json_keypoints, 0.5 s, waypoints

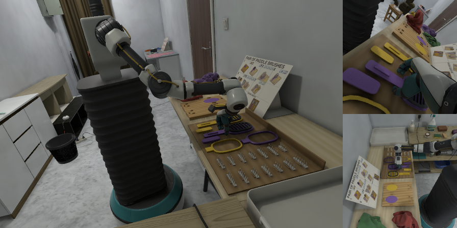R 404 -453 22, 0 0 -100, 19 98 0, 44, tips 15 18 124, 24 76 125, 7 77 125, -10 40 66, -22 39 60. Base. Camera -71 -1140 525, 28 86 -42, 92 -36 -14
{"arm": {"points": [403.7, -453.3, 142.4, 397.5, -484.6, 22.4, 409.9, -421.8, 22.4], "thumb": [15.1, 17.5, 124.2], "index": [23.6, 76.4, 125.3], "middle": [6.9, 76.7, 125.0], "ring": [-10.0, 40.1, 66.3], "little": [-21.5, 38.8, 60.0]}, "base": [0.0, 0.0, 0.000]}

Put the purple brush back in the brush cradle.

{"arm": {"points": [403.2, -453.7, 140.7, 399.5, -472.2, 20.6, 406.9, -434.7, 20.7], "thumb": [15.0, 23.7, 124.4], "index": [23.6, 66.6, 125.3], "middle": [6.4, 67.0, 125.0], "little": [-21.1, 38.9, 59.7]}, "base": [0.0, -0.1, 0.000]}
